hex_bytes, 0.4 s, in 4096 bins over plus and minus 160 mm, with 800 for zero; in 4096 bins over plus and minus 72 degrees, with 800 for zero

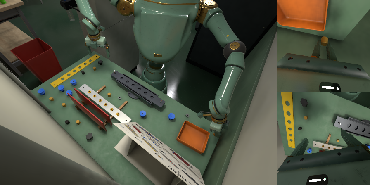R -244 592 725, 0 100 0, 99 0 -16, 110. L 453 736 260, 34 90 -28, 63 1 78, 20. Base. Camera 1657, 2 81 58, 100 -2 0

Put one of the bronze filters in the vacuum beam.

80080080080080080000093A7D141E85A83C907FFF800800800
